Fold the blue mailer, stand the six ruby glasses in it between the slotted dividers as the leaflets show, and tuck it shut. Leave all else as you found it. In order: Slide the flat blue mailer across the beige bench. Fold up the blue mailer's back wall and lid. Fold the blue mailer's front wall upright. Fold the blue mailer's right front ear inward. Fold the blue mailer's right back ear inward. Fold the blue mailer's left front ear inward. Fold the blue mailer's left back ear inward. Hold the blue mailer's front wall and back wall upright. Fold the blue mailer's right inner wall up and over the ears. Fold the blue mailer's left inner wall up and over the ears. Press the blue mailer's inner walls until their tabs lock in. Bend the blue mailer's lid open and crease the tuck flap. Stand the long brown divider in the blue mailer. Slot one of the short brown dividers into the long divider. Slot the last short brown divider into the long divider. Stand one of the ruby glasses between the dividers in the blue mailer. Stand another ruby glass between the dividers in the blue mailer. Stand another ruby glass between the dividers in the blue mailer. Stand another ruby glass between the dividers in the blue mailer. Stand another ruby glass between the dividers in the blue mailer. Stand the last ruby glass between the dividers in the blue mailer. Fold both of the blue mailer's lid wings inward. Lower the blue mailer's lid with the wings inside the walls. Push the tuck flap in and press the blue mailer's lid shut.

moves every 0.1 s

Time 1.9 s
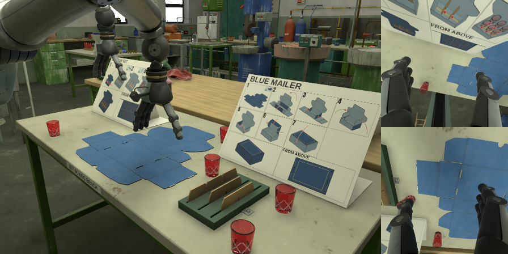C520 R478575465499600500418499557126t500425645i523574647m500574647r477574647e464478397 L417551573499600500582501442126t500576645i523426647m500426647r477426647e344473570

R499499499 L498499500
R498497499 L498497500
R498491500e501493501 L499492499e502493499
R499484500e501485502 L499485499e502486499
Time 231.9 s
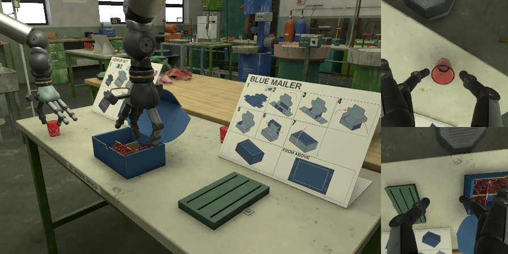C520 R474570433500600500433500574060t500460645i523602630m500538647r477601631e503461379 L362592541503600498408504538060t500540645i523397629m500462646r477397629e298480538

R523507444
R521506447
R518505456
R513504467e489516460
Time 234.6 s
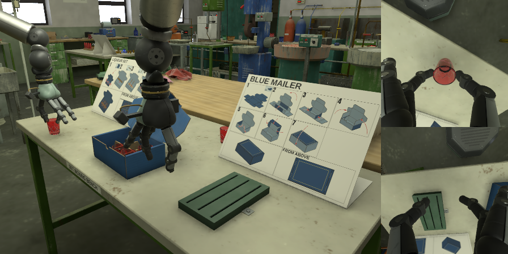C520 R484573410500600500433500574060t500460645i523602630m500538647r477601631e499470345 L364588540503600498408504540040t500530645i523406636m500472646r477406636e298480539

L530471483501512499500t500490498i500507504r500507504
L546471475500519500500i500507504r500507504
L554472472500523500500i500507504r500507504e556488518
L554474471500523500500i500507504r500507504e560484515
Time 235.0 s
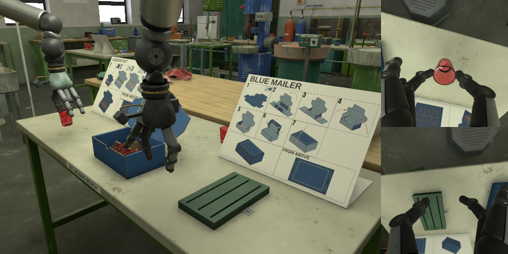C520 R484573410500600500433500574060t500460645i523602630m500538647r477601631e499470345 L384576530503600498423504564040t500530645i523414641m500472646r477414641e313476544

L555477470500522500500i500507504r500507504
L556481469500523500500i500506503r500507503
L555489469500523500500
L558493469499523499500e569493494
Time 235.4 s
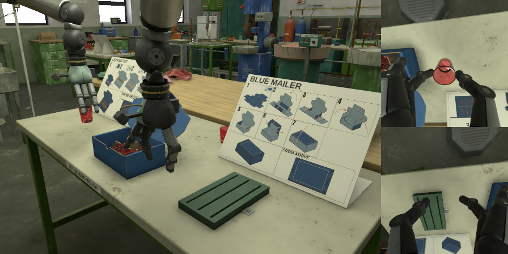C520 R484573410500600500433500574060t500460645i523602630m500538647r477601631e499470345 L408570516502600497450503586040t500530645i523421644m500472646r477422645e341471547

L558497469499522499500
L558498469500522499500
L558499468500522500500
L555499470500521499500
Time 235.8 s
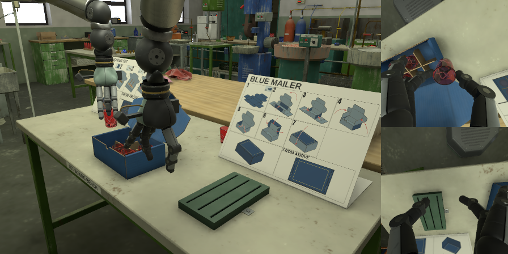C520 R484573410500600500433500574060t500460645i523602630m500538647r477601631e499470345 L434569503500600496481504598040t500530645i523421645m500472646r477422645e371470540

L546499475500518499500e547496474
L534499481501514499500e537496477
Re501501500 L517498491501507499500
hold
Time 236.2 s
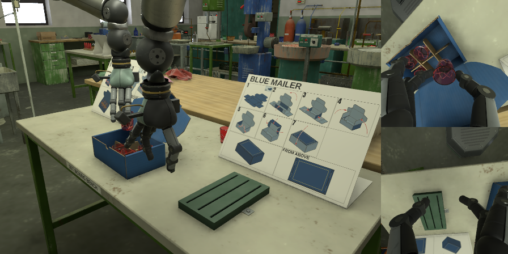C520 R484573409500600500433500574060t500460645i523602630m500538647r477601631e499470345 L447569496500600497498503600040t500530645i523421645m500472646r477422645e387469531

hold
hold
hold
hold
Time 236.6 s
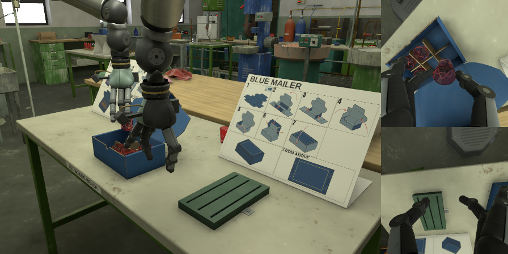C520 R484573410500600500433500574060t500460645i523602630m500538647r477601631e499470345 L447569496500600496497504600040t500530645i523421645m500472646r477422645e386469531

L498499501
hold
hold
hold
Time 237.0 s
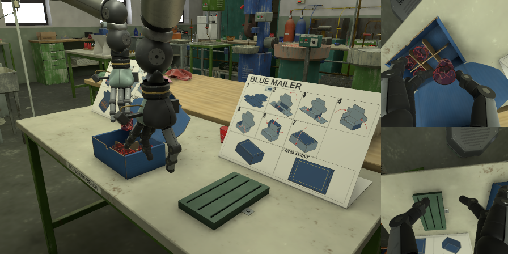C520 R484573410500600500433500574060t500460645i523602630m500538647r477601631e499470345 L446569497500600496497504600040t500530645i523421645m500472646r477422645e386469531

hold
L499499500i500499499r500499500
Li500494497r500494497
Lr500494497
Li500494497r500494497
Li500494496r500494497
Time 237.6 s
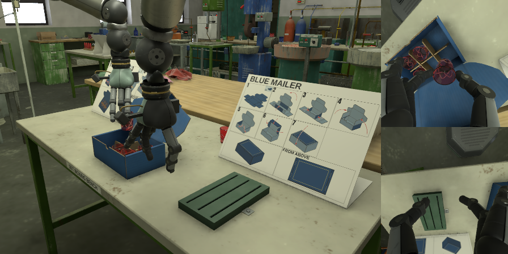C520 R484573410500600500433500574060t500460645i523602630m500538647r477601631e499470345 L447569497500600497497503600040t500530645i523416642m500472646r477417642e386469531

Li500494496r500494496
Li500494496r500494496
Li500494496r500494496
Li500494496r500494496
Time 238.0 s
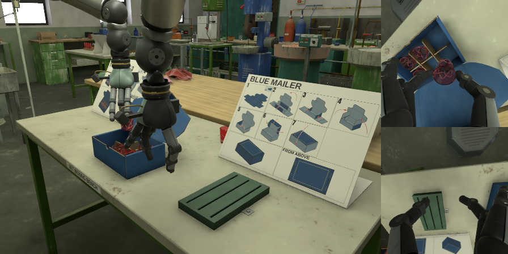C520 R484573410500600500433500574060t500460645i523602630m500538647r477601631e499470345 L447569497500600497497503600040t500530645i523409637m500472646r477410638e386469531

hold
hold
L496507499500501500500
L493516499500502500500
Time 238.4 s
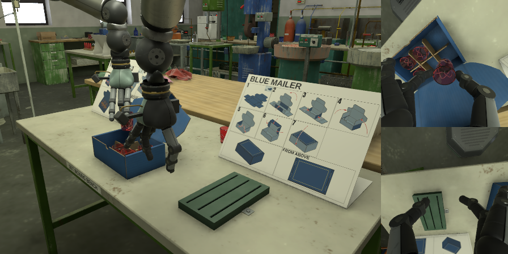C520 R484573410500600500433500574060t500460645i523602630m500538647r477601631e499470345 L446571497500600497498503600040t500530645i523405635m500472646r477406635e386470531

L494527500
L497534500
L498536500
L499531500
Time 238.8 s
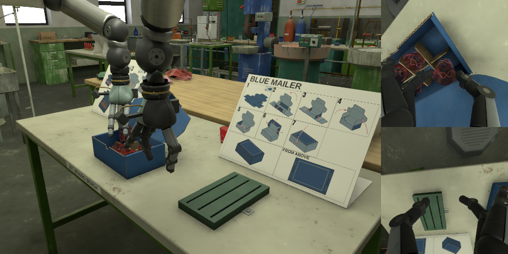C520 R484573410500600500433500574060t500460645i523602630m500538647r477601631e499470345 L445584497500600496499504600040t500530645i523405635m500472646r477406635e387478530

L498522500
L498513500
L499505500
L498502500
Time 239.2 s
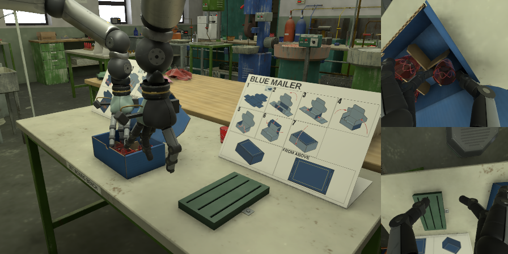C520 R484573409500600500433500574060t500460645i523602630m500538647r477601631e499470345 L445591496500600497499503600040t500530645i523405635m500472646r477406635e388483529

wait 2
Lt500495499i500497498m500508498r500498498
Lt500501500i500499500m500501500r500499500
Li500501500m500499500r500501500
Lt500501500r500501501
Lt500502500m500499500
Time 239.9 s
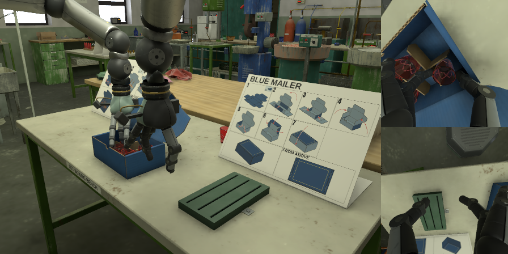C520 R484573409500600500433500574060t500460645i523602630m500538647r477601631e499470345 L445591496500600497499503600043t500531645i523405635m500470646r477406635e388483529

hold
Lt500505500i500499500m500497500
Lt500506500
Lt500506500
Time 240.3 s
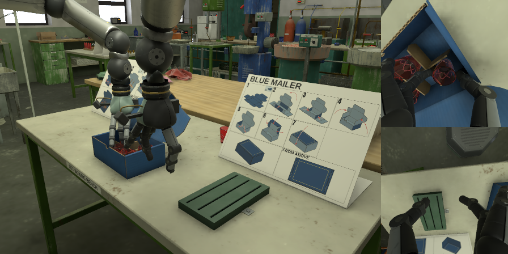C520 R484573409500600500433500574060t500460645i523602630m500538647r477601631e499470345 L445591496500600497499503600047t500532645i523404634m500468646r477406635e388483529

Lt500505500m500499500
R506495503500499500500 L498494501t500504500
R519487509500498500500 L498482501e499487502
R533479514501498500500 L498469501
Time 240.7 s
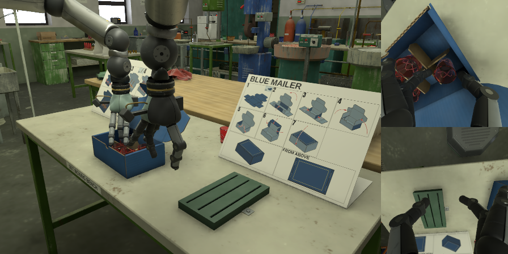C520 R488571411500600500432500573060t500460645i523602630m500538647r477601631e499469345 L445588497500600497499503600051t500537644i523404635m500467646r477406635e388480530

R545473519501497501500 L495459501500499500500t500499500i500497498r500496498
R550471520501496501500 L481464506500494500500i500495496r500495496
R552469522501496500500e505484522 L459479517500486500500i500495496r500494496
R550469522500496500500e505481526 L443492524500481500500i500496497r500496496
